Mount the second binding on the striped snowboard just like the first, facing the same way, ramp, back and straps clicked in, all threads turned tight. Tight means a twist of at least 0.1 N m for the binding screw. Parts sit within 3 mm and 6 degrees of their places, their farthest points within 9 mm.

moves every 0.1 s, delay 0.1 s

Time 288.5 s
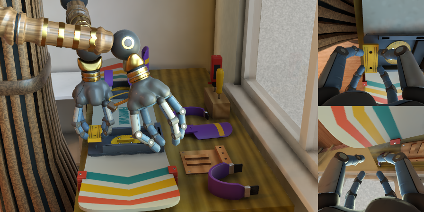C523 R505641526540588475579480558060t500460679i540500679m500540679r460500679e379546526 L446665588500600501564499577061t500540678i541499678m500459678r460500678e418569685

L499504502
hold
hold
hold
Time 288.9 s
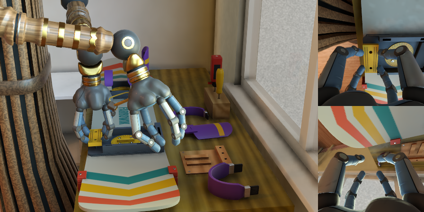C523 R505641526540588475579480558060t500460679i540500679m500540679r460500679e379546526 L446666588500600500564499577061t500540678i541499678m500459678r460500678e418569685

L500500500
L500502501500500501500
L500503501
L501503501500499500500
L500503501
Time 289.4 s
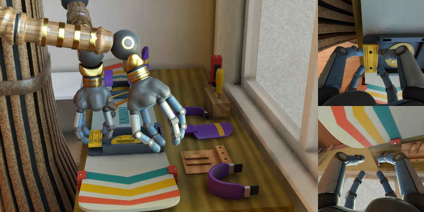C523 R505641526540588475579480558060t500460679i540500679m500540679r460500679e379546526 L446668588500600501564500577061t500540678i541499678m500459678r460500678e419569684

L499503501
hold
L500501500
L500500500
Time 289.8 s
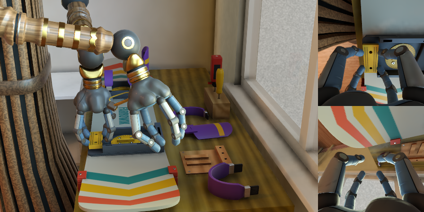C523 R505641526540588475579480558060t500460679i540500679m500540679r460500679e379546526 L446669588500600501563500577061t500540678i541499678m500459678r460500678e419569684

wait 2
Lm492519492r517492493
hold
L499501501
L499502501
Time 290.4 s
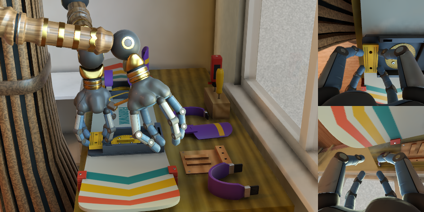C523 R505641526540588475579480558060t500460679i540500679m500540679r460500679e379546526 L446670588500600501563500577061t500540678i541499678m500459678r460500678e419569684

L499502501
L500502501t500491497i486504495m496514495r513496495
Lt500497499i495502499m498505499r505498499
L499500501t500501500i501500500m500499500r499500500
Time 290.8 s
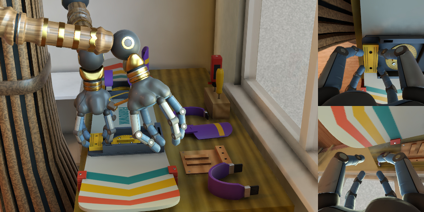C523 R505641526540588475579480558060t500460679i540500679m500540679r460500679e379546526 L446670588500600501563500577062t500540678i541499678m500458678r459500678e419569683

Lt500501500i501500500m500499500
Lt500502500i501500500m500499500r498499500
Lt500502500i502501500m499498500r498499500
Lt500503500i503501500m499497500r497499500
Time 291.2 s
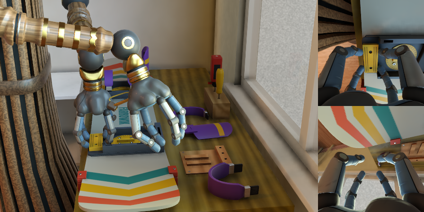C523 R505641526540588475579480558060t500460679i540500679m500540679r460500679e379546526 L446670588500600501563500577067t500543678i544498678m501456678r457501678e419569683

Li503501499m499497499
Li501500500
Lt500501500i501501500m500499500r498500500
Lt500502500i501501501m500499501r498500500
hold
Li501501500
Lt500501500i501500500r499500500
